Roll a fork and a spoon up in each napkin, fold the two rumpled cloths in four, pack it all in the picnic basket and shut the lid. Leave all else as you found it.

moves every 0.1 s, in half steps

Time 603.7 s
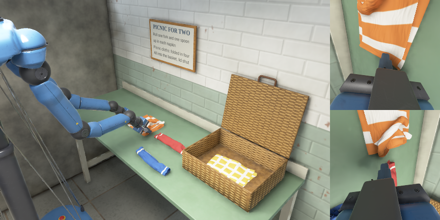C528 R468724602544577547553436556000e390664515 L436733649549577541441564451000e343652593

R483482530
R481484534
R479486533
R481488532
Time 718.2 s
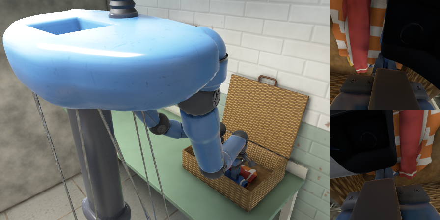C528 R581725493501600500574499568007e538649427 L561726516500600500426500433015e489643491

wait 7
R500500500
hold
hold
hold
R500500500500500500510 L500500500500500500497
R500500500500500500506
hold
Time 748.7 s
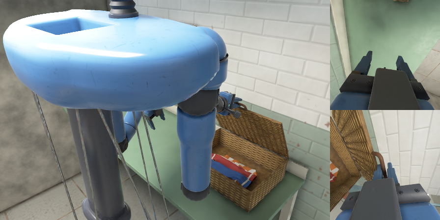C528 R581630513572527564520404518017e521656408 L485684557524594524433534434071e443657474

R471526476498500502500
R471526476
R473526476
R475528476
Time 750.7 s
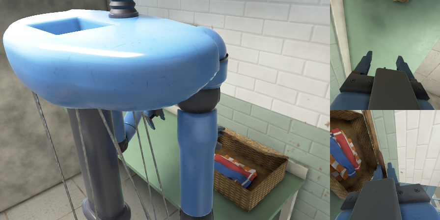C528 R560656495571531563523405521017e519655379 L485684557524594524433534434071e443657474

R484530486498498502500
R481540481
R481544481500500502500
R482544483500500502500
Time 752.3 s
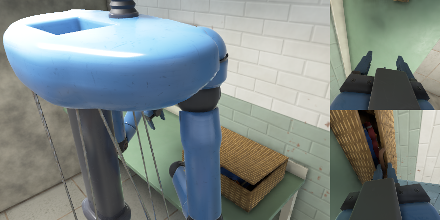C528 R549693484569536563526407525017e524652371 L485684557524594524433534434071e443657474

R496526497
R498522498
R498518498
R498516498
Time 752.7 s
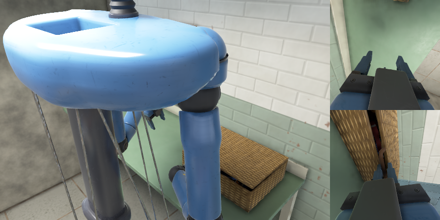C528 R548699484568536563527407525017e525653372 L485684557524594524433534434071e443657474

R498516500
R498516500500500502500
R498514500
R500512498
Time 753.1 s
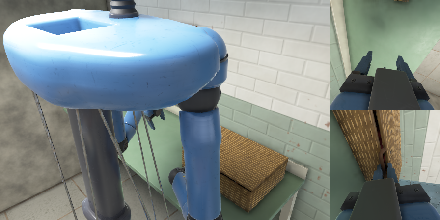C528 R548703484568537563527407525017e524653373 L485684557524594524433534434071e443657474

R500510498
R500508500
R500508500
R500508500
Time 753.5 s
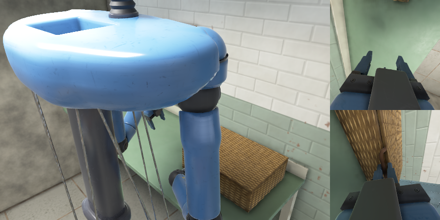C528 R548705484568537563527407525017e524653374 L485684557524594524433534434071e443657474

R498508500
R498508500
R500506500
R500504500
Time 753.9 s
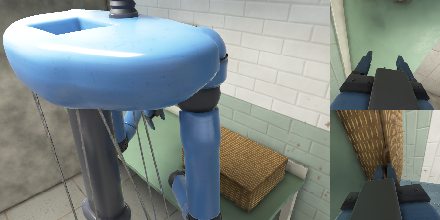C528 R548706484568537563527407525017e524653375 L485684557524594524433534434071e443657474

R500504498
hold
hold
R500500500500500500500
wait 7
R500500500500500500512
hold
hold
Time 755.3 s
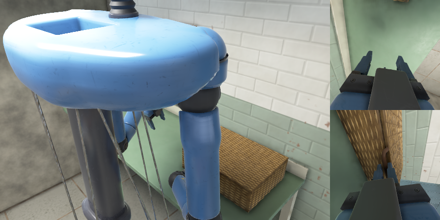C528 R548706484568536563527407525017e524653375 L485684557524594524433534434071e443657474

hold
hold
hold
R500498500500500500511
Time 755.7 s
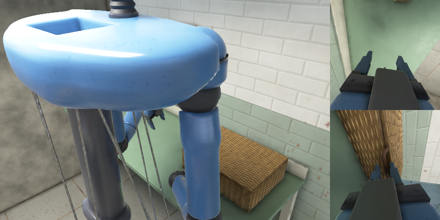C528 R548706484568536563527407525036e524653375 L485684557524594524433534434071e443657474

hold
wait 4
B499500500
B490500500
B476500500
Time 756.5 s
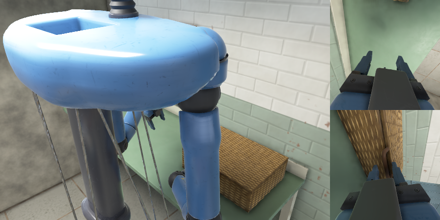C528 R547707483568537563527407525040e523653374 L484684557524594524433534434071e442657473

B461500500
B451500500
B445500500
B446500500
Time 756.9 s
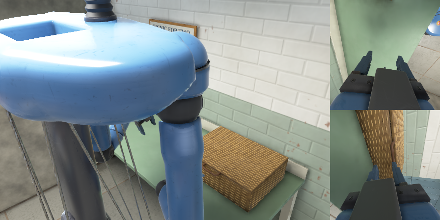C528 R532706469568537563527407525040e509653360 L469684542524594524433534434071e428657459

B453500500
B465500500
B480500500
B494500500
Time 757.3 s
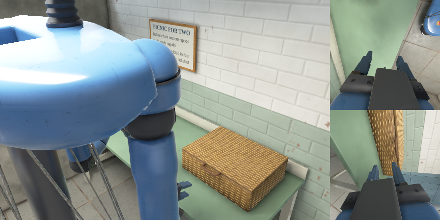C528 R520705456568536563526407524040e497653348 L457683530525594524433535435071e416657447

hold
hold
hold
hold
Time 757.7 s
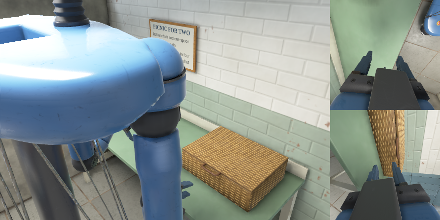C528 R521707458568537563527407525040e497653348 L458684532524594524433534434071e416657447

hold
hold
hold
hold
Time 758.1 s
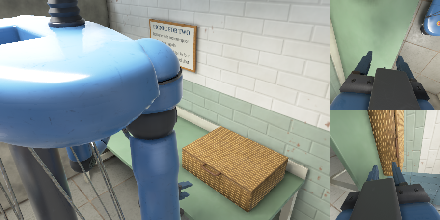C528 R520706457568536563527407525040e497653348 L457683530525594524433534434071e416657447

hold
hold
hold
hold
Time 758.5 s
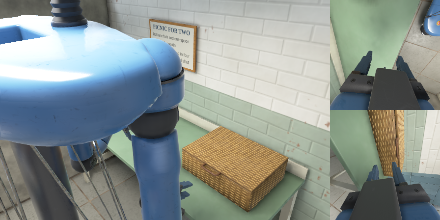C528 R520706457568537563527407525040e497653348 L458684531524594524433534434071e416657447

hold
hold
hold
hold
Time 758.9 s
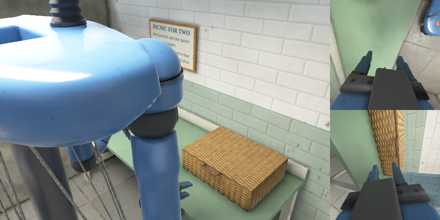C528 R520706457568536563527407525040e497653348 L457684531524594524433534434071e416657447

hold
hold
hold
hold
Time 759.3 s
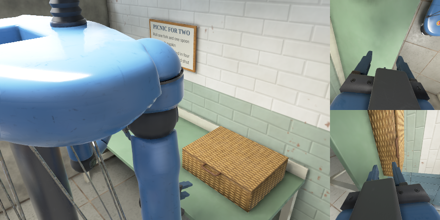C528 R520706457568536563527407525040e497653348 L457684531524594524433534434071e416657447

hold
hold
hold
hold
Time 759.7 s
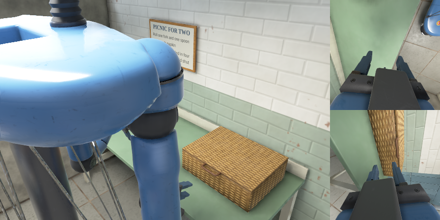C528 R520706457568536563527407525040e497653348 L457683531524594524433534434071e416657447

done
